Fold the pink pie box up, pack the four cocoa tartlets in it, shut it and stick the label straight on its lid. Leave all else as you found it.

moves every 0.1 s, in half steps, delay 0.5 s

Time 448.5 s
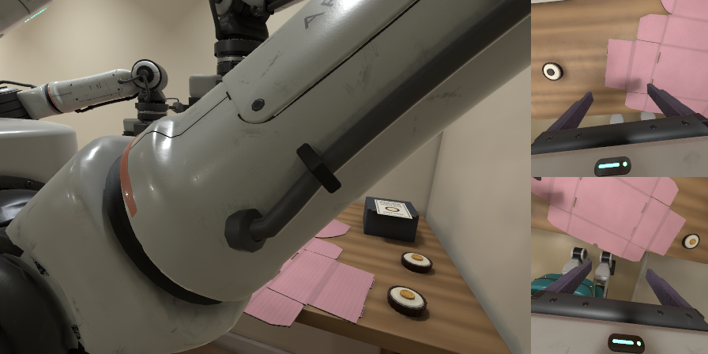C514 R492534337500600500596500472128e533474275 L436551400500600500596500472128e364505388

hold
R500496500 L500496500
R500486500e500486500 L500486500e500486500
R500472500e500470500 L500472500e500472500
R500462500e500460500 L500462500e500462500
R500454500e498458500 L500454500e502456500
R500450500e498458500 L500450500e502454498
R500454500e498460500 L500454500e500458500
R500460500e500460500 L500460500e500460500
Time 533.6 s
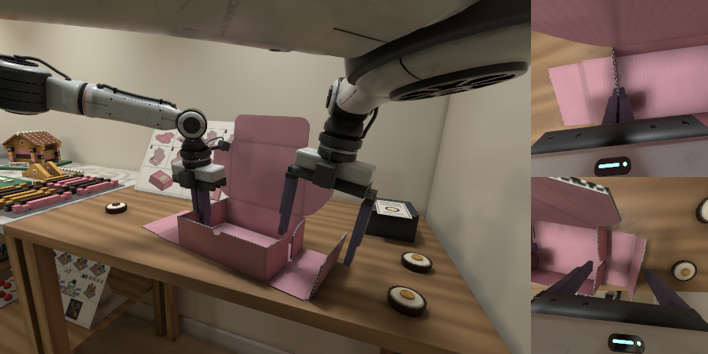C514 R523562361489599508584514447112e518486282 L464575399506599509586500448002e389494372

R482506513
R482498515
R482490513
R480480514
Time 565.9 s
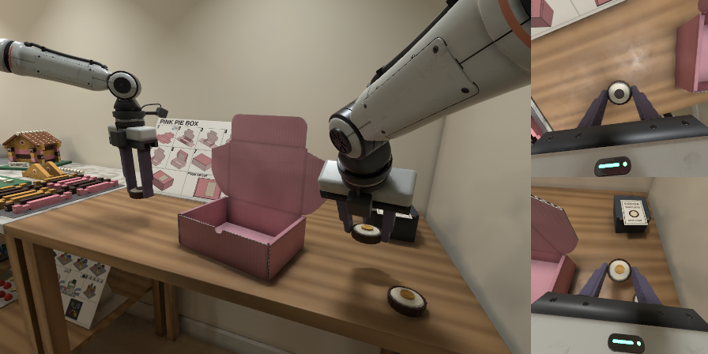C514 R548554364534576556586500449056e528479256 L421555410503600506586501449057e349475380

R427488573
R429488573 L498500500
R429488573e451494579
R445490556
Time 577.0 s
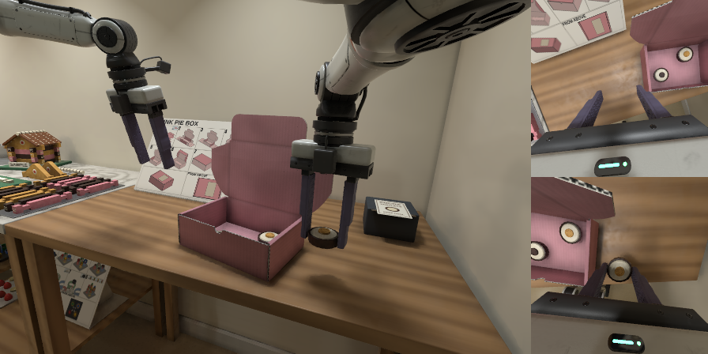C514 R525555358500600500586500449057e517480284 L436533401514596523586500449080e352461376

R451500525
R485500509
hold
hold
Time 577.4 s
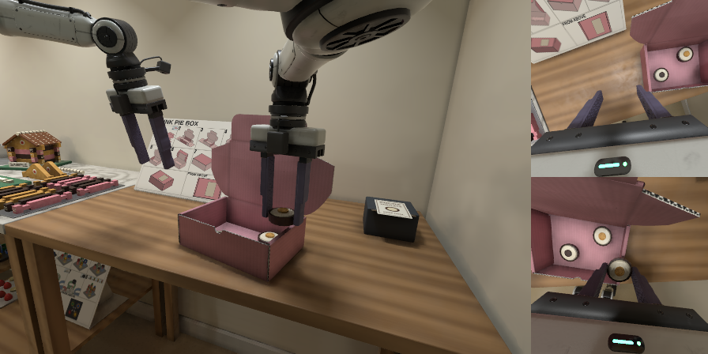C514 R505550369500600500586500449057e506478296 L436533401514596523586500449080e352461376

R500534500
R500568500
R502580500
R502574500
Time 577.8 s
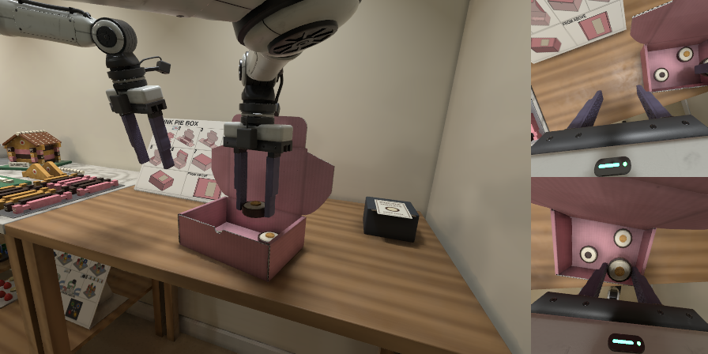C514 R496550374500600500586500449057e502478299 L436533401514596523586500449080e352461376

R500564500e498528502
R500550500e497522505
R500530500e498514502
R500516500500500500515
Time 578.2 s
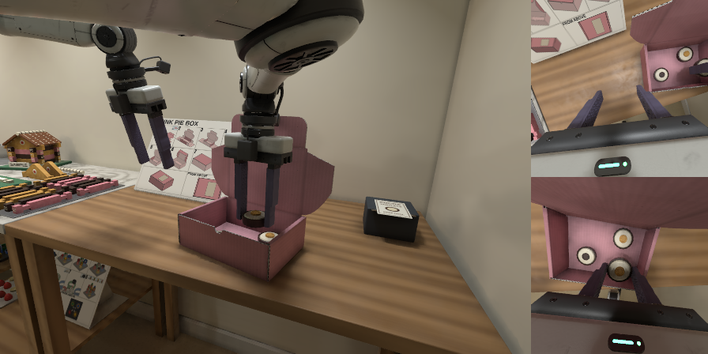C514 R496560374500600500586500449057e503484300 L436533401514596523586500449080e352461376

R500506500
hold
hold
hold
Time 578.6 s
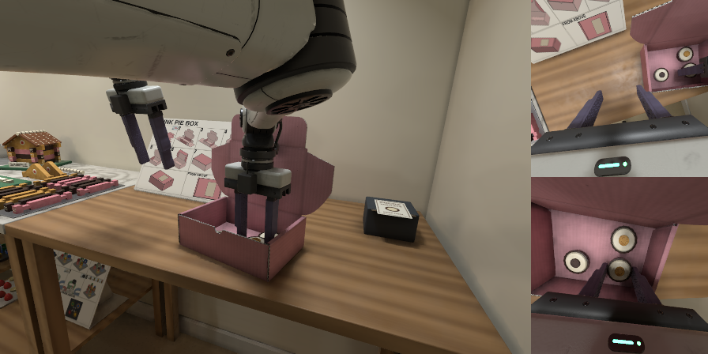C514 R496572374500600500586500449057e503489300 L436533401514596523586500449080e352461376

hold
hold
hold
hold
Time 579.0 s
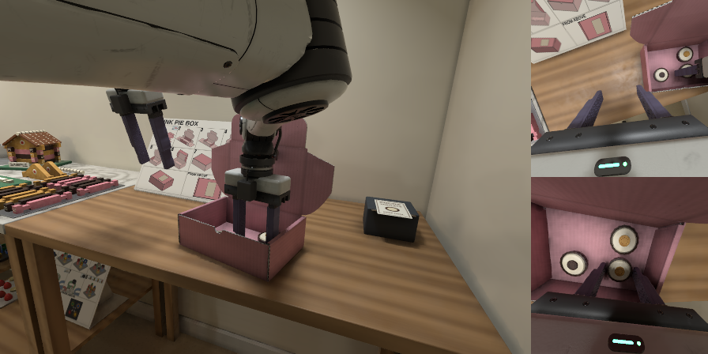C514 R496574374500600500586500449072e502490301 L436533401514596523586500449080e352461376

hold
R500494500502502500500
R500456500505506495500
R500416500507508493500
R500400500509510492500e513436480
R502402498509510492500e508434478
R515406491509510492500
R531416480509512492500
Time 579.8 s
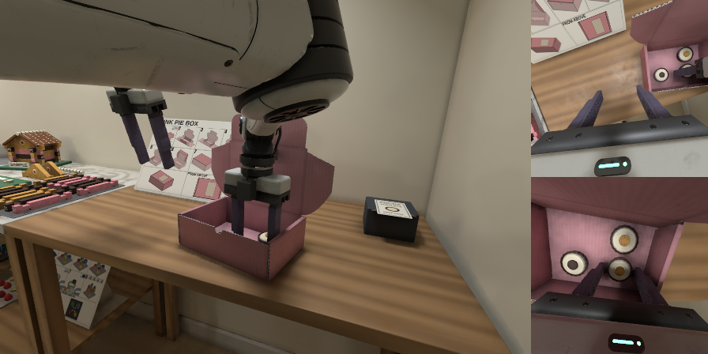C514 R496572374501600501585500448072e504487299 L436533401514596523586500449080e352461376

R557446466509512492500
R575474455507510491503
R585484451507510491500e542484434
R585480451509510492506e539484430
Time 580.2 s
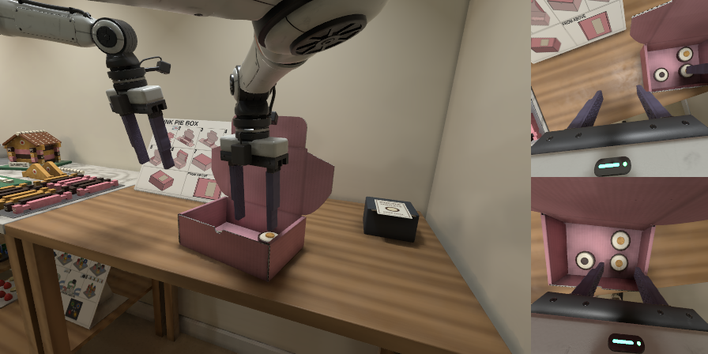C514 R497551373508599508581498442072e507474294 L436533401514596523586500449080e352461376

R583474449509512492500e533488431
R581470450509512490500e527490434
R579466454509510490500e523492435
R581464452507510493500e520496438
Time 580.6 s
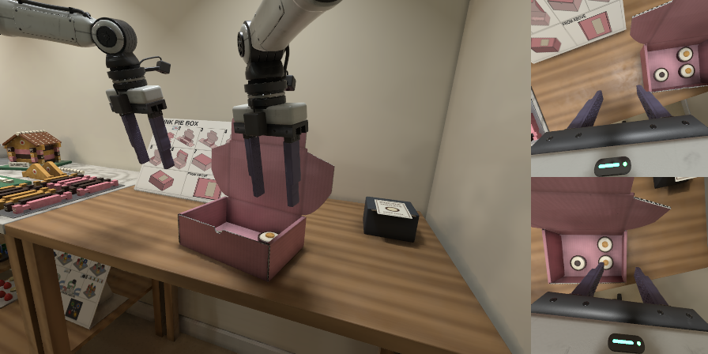C514 R508540367514598513576498436072e513469284 L436533401514596523586500449080e352461376

R581464452507512493500e518500438
R581464452509512490503e514500441
R581464452509510490500e512502439
R581466452509510490500e509504446
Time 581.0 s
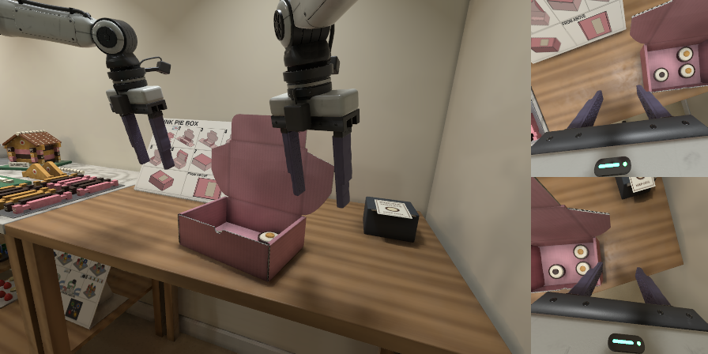C514 R527535355522596519570498429078e521466268 L436533401514596523586500449080e352461376

R581464454509512490500e506504450
R576468457509512490500e505506457
R544480472
R513494492
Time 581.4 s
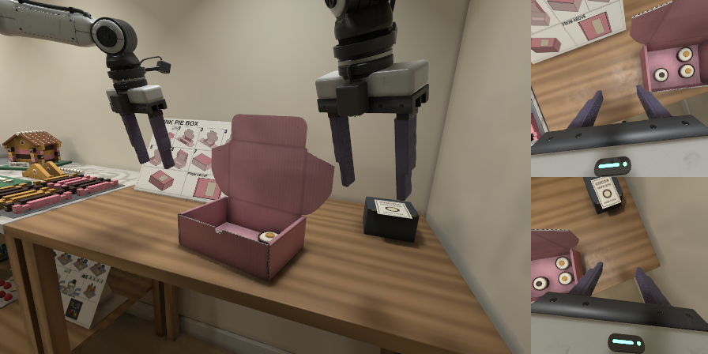C514 R547526343531592524563499423078e526466250 L436533401514596523586500449080e352461376

hold
hold
R500500500
hold
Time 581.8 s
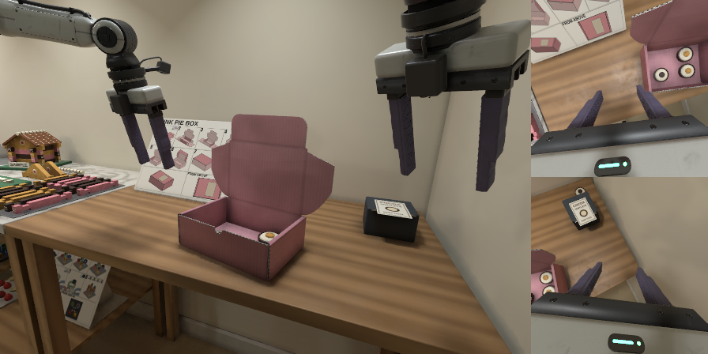C514 R563519334538589527557500418081e527467242 L436533401514596523586500449080e352461376

R500500500 B504500503
B513500513
B525501526
B538501539
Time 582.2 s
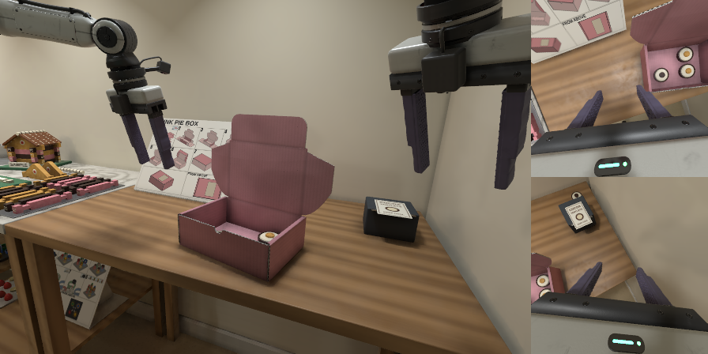C514 R564518333539588527557500418081e527467241 L436533401514596523586500449080e352461376

R499502508 L499504504 B548502549
R499502506 B555503557
L498502502 B559503561
B561503562
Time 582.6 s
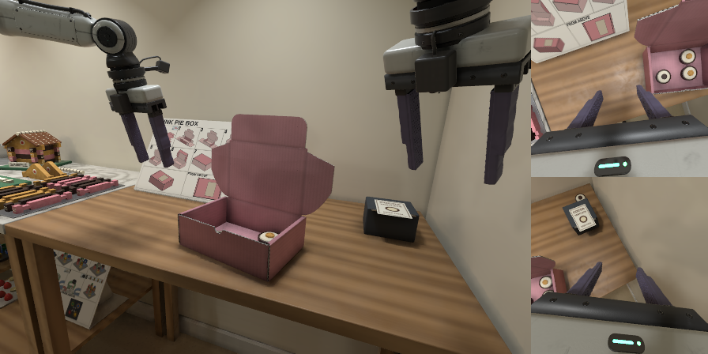C514 R564518340538588528559500419081e529467245 L434533405513596524587500451080e351461377

L498500500 B559503560
B553503555
B545503548
B535502537
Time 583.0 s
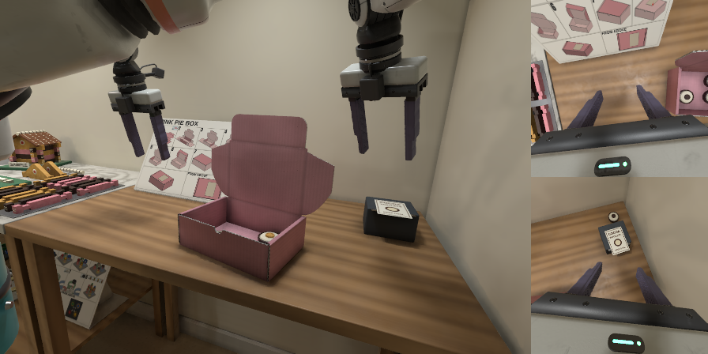C514 R560518387533588533571500430081e539467283 L421533429509596526594500465080e344461387

L502498498 B523501524
R503498495 L504498497 B510500511
hold
hold
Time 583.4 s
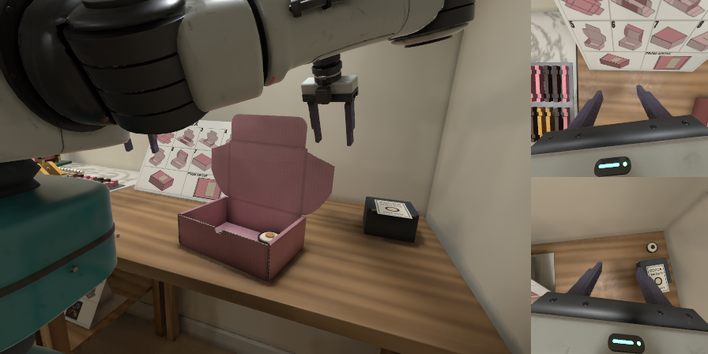C514 R546518437527588538583500444081e544467333 L401534454505596527599500483080e334461399

L502498500
R500502502 L500502502
hold
hold
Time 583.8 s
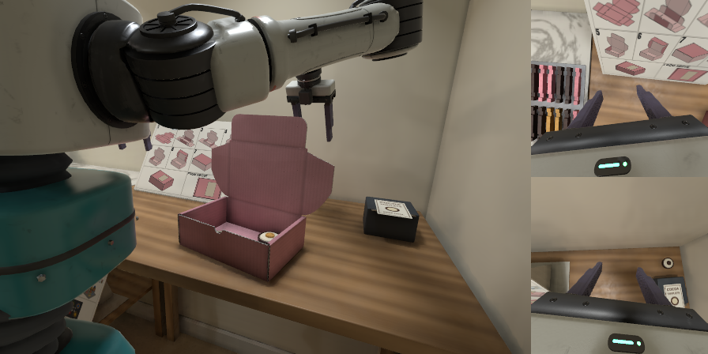C514 R539518454524588540586499449081e543467355 L394534462503596527599500489080e328461403

R535524494
R571550488
R587560485
R583558486
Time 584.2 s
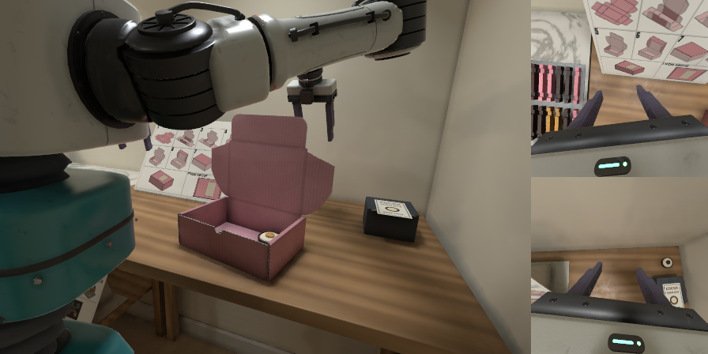C514 R540518453524588540586500449081e544467354 L394533461503596527599500489080e329461403

R581556486
R581556486e511522482
R582558484e509518482
R582556484
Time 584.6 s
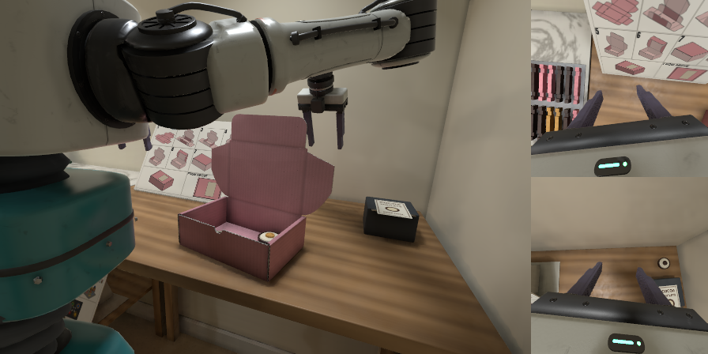C514 R550525451524588540586500449081e546471351 L394533461503596527599500489080e329461403

R583556486
R581556488
R581558486
R582556484
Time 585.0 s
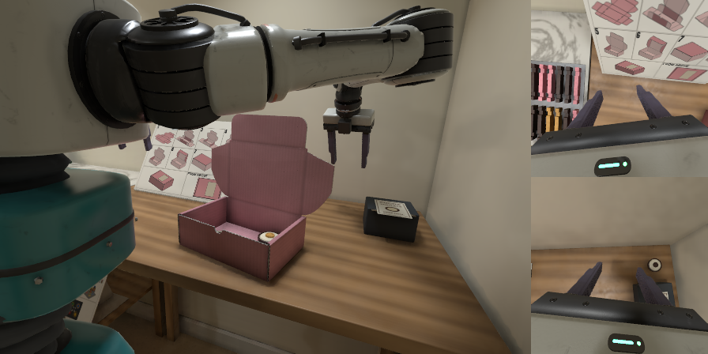C514 R568538448524588540586500449081e550478346 L394533461503596527599500489080e329461403

R583556486
R575552487
R545532492
hold
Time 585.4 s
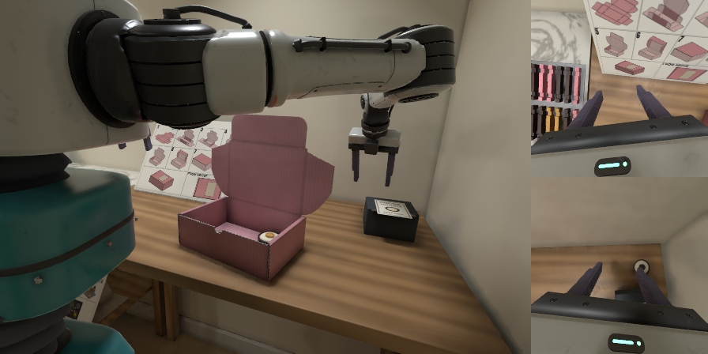C514 R586551445524588540586500449081e551483345 L394533461503596527599500489080e329461403

hold
hold
hold
hold
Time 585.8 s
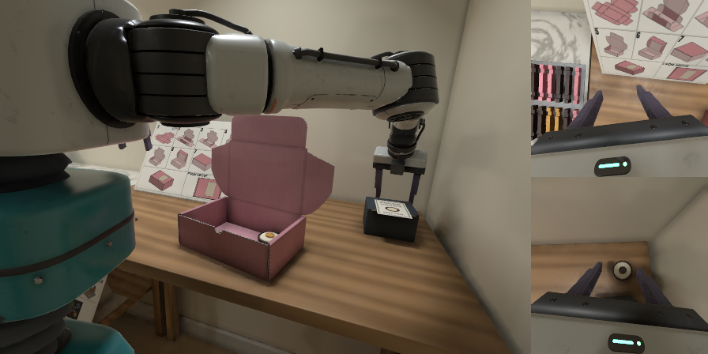C514 R604563442524588540586500449081e549490351 L394533461503596527599500489080e329461403

hold
hold
hold
R504516497
R508532497500500500493
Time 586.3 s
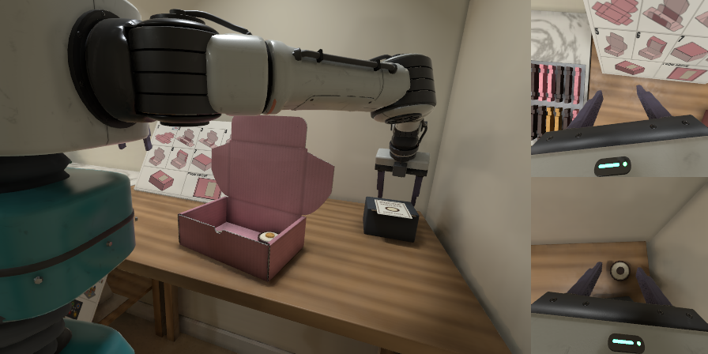C514 R604563442524588540586500449081e549490351 L394533461503596527599500489080e329461403

R504540499
R502540500e496510513
R500528502
R500516500
hold
R500502500
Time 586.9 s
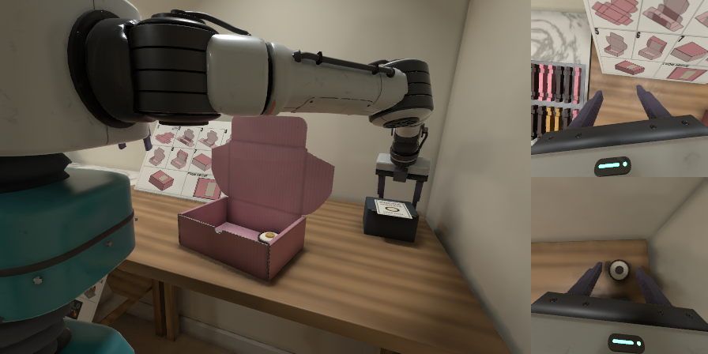C514 R605569441524588540586500449074e549493352 L394533461503596527599500489080e329461403

hold
R500500500500500500479
R500500500
hold
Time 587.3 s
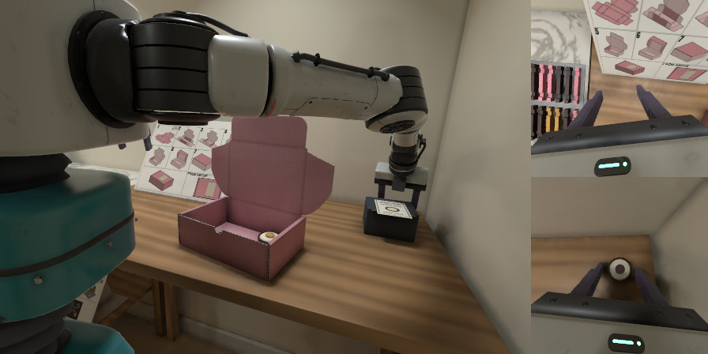C514 R605573441524588540586500449074e548494354 L394533461503596527599500489080e329461403

hold
hold
hold
hold
hold
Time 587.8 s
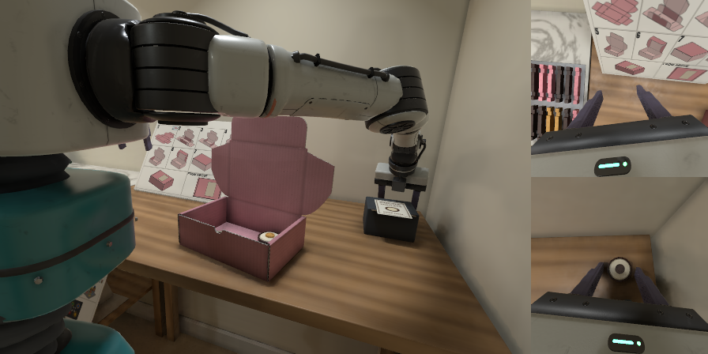C514 R605573441524588540586500449073e548494354 L394533461503596527599500489080e329461403

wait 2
R500490500
R500470500
R482452503
R453444508
R433442511
R427442510
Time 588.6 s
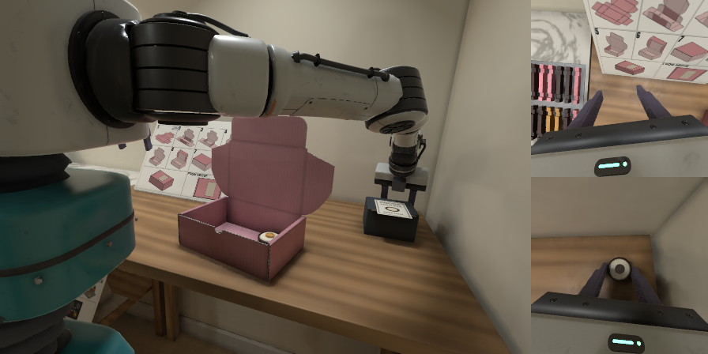C514 R605573441524588540586500449057e548494354 L394533461503596527599500489080e329461403

R427442510
R427442512
R427442512e498470498
R427442512
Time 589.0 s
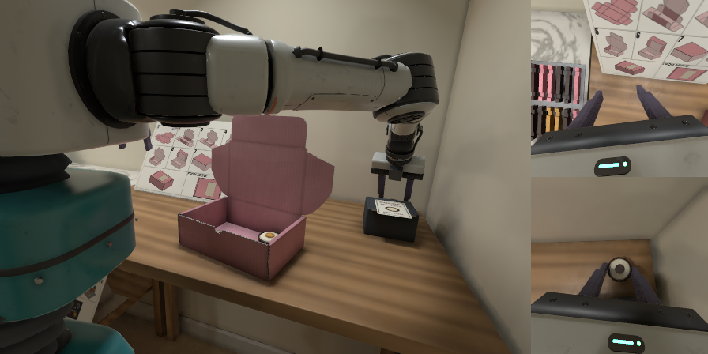C514 R600564442524588541586500449057e550489349 L394533461503596527599500489080e329461403

R425442513
R427442512
R427442512
R427442514
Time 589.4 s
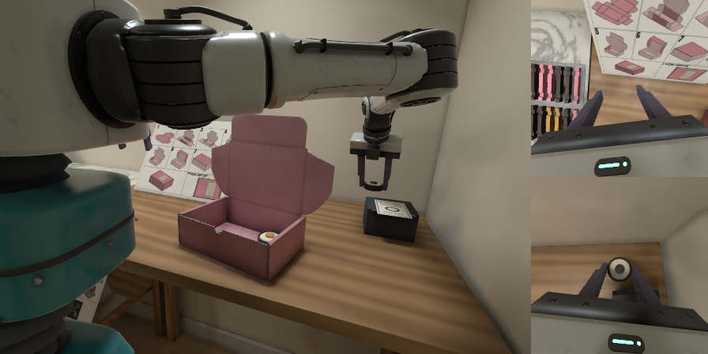C514 R584551445525588541586500449057e551484344 L394533461503596527599500489080e329461403

R427442512
R427442512e484468523
R427442512e480462526
R427442512e478466526
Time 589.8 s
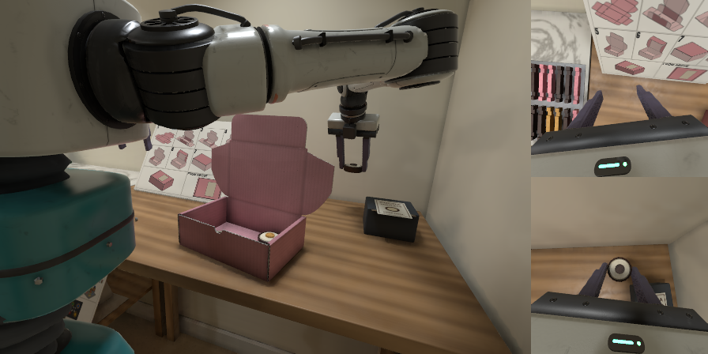C514 R565536448524588541586500449057e550477346 L394533461503596527599500489080e329461403

R445456509e481474521
R474480504
hold
hold
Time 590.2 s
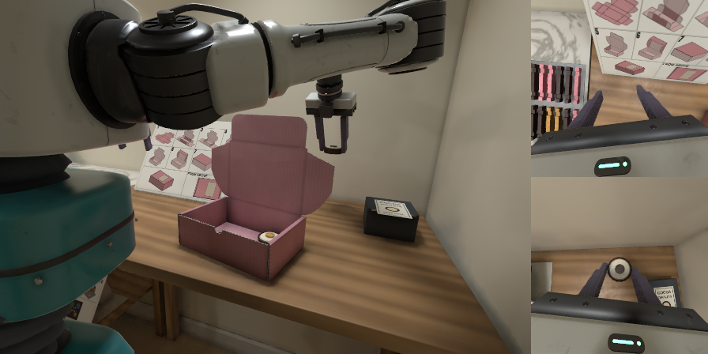C514 R551525450524588541586500449057e547472349 L394533461503596527599500489080e329461403

hold
B496500497
B487500487
B474501473
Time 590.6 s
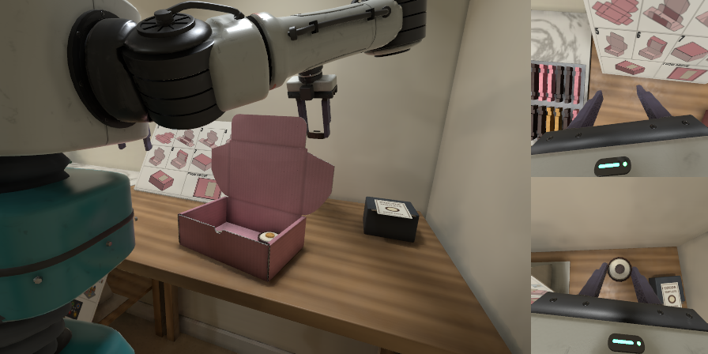C514 R539516452524588540586500449057e544466353 L394533461503596527599500489080e329461403

R503496493 L503496495 B461502460
B451502449
R501496496 B445502442
L502498498 B441503439
